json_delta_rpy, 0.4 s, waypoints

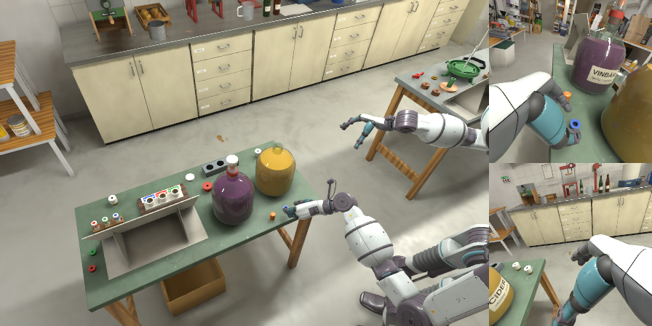R 482 -425 215, 53 37 -76, 58 -82 1, 119, tips 21 -14 152, 30 130 154, 6 130 155. L 639 -29 50, 59 -39 -71, -55 -83 -1, 24, tips 21 -27 153, 22 -89 154, 9 -54 93. Base. Camera 550 774 1185, 25 -63 -74, -92 -39 1

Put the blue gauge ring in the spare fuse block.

{"right": {"position": {"x": -0.7, "y": -0.3, "z": -0.1}, "thumb": {"thumb_x": -0.1, "thumb_y": 0.1, "thumb_z": 0.0}, "index": {"index_x": 0.0, "index_y": -0.1, "index_z": 0.0}, "middle": {"middle_x": -0.1, "middle_y": -0.1, "middle_z": 0.0}}, "left": {"position": {"x": 20.6, "y": -4.2, "z": -32.7}, "rotation": {"roll": -0.5, "pitch": 0.0, "yaw": -0.1}, "grip": 0.21, "thumb": {"thumb_x": -0.2, "thumb_y": 0.3, "thumb_z": 0.0}, "index": {"index_x": -0.5, "index_y": 0.0, "index_z": -0.1}, "middle": {"middle_x": -0.1, "middle_y": -0.7, "middle_z": 0.6}}}
